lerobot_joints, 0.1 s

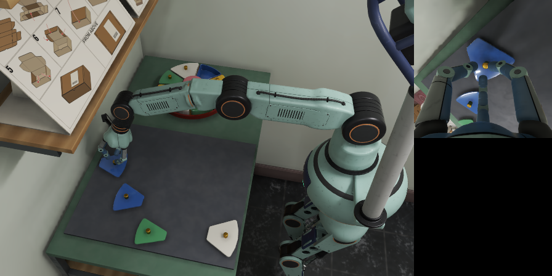R joints -5 73 31 7 54 158, 768 98 62, 28 13 -95, -87 -38 -31, 22, tips 0 -19 147, 16 9 147, -17 10 147. Torso joints 308. Base. Camera 259 857 1177, 14 -63 -77, -98 -21 0
{"j1.pos": -5.3, "j2.pos": 72.9, "j3.pos": 30.6, "j4.pos": 6.7, "j5.pos": 54.4, "j6.pos": 158.3, "grip.pos": 16, "thumb_x.pos": 0.0, "thumb_y.pos": -19.2, "thumb_z.pos": 146.8, "index_x.pos": 16.5, "index_y.pos": 9.5, "index_z.pos": 146.7, "middle_x.pos": -16.6, "middle_y.pos": 9.7, "middle_z.pos": 146.6, "t1.pos": 308.5, "forward.pos": 0.0, "left.pos": 0.0, "turn_left.pos": 0.0}

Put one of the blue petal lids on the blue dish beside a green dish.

{"j1.pos": -5.2, "j2.pos": 75.5, "j3.pos": 28.5, "j4.pos": 6.8, "j5.pos": 53.8, "j6.pos": 158.1, "grip.pos": 15, "thumb_x.pos": 0.0, "thumb_y.pos": -19.3, "thumb_z.pos": 146.8, "index_x.pos": 16.3, "index_y.pos": 9.5, "index_z.pos": 146.8, "middle_x.pos": -17.0, "middle_y.pos": 9.3, "middle_z.pos": 146.9, "t1.pos": 308.4, "forward.pos": 0.0, "left.pos": 0.0, "turn_left.pos": 0.0}
